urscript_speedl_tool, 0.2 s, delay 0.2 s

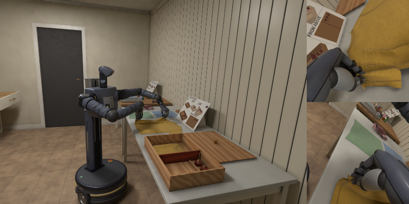R -140 544 1726, -2 99 17, -14 -17 98, 0, tips 14 41 125, 21 52 126, 2 50 127, -13 47 122, -28 49 109. L 137 564 1884, 1 100 -1, -72 2 70, 0, tips 16 -38 125, 22 -52 126, 3 -47 125, -13 -47 122, -28 -49 109. Base. Camera 605, 1 21 98, 100 -4 0

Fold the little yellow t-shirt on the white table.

speedl(in_tool([0.000, 0.000, 0.000, 0.00, 0.00, 0.00]), a=5) # right
rq_move(255) # right
set_thumb([0.000, 0.000, 0.000]) # right
set_index([0.000, 0.000, 0.000]) # right
set_middle([0.000, 0.000, 0.000]) # right
set_ring([0.000, 0.000, 0.000]) # right
set_little([0.000, 0.000, 0.000]) # right
speedl(in_tool([0.022, -0.072, -0.061, -0.18, -0.04, 0.35]), a=5) # left
rq_move(255) # left
set_thumb([0.000, 0.000, 0.000]) # left
set_index([0.000, 0.000, 0.000]) # left
set_middle([0.000, 0.000, 0.000]) # left
set_ring([0.000, 0.000, 0.000]) # left
set_little([0.000, 0.000, 0.000]) # left
set_base([0.000, 0.000, 0.00])
